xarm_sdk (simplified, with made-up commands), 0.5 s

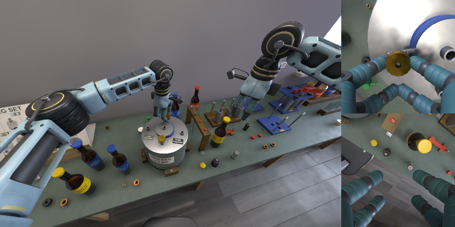R 447 -254 1071, 0 0 -100, 76 -65 0, 35, tips 18 -26 131, 19 26 131, -19 26 131, -19 -26 131. L 538 34 951, 0 0 -100, -94 33 0, 23, tips 20 19 131, 19 -20 131, -19 -5 126, -19 5 126. Base. Head 0 45. Camera 136 -1 1369, 70 0 -71, 0 -100 0
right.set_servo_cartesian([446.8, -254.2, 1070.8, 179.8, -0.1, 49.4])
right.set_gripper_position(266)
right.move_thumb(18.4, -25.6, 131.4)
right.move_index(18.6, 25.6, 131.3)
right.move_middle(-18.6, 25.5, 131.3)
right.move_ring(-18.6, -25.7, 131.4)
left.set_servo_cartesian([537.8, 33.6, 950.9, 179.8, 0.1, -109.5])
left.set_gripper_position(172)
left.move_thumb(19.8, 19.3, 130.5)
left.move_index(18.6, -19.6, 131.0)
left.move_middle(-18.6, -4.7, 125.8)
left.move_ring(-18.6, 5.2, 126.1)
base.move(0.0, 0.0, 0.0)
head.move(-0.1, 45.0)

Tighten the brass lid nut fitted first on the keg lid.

right.set_servo_cartesian([446.6, -254.4, 1070.7, 179.8, 0.0, 49.4])
right.set_gripper_position(264)
right.move_thumb(18.4, -25.5, 131.5)
right.move_index(18.6, 25.0, 130.7)
right.move_middle(-18.6, 26.0, 131.2)
right.move_ring(-18.6, -26.0, 131.2)
left.set_servo_cartesian([539.9, 32.5, 951.3, 179.8, -0.1, -118.1])
left.set_gripper_position(44)
left.move_thumb(18.4, -8.8, 117.3)
left.move_index(18.6, 19.7, 107.9)
left.move_middle(-18.6, 17.5, 111.5)
left.move_ring(-18.6, -17.7, 110.9)
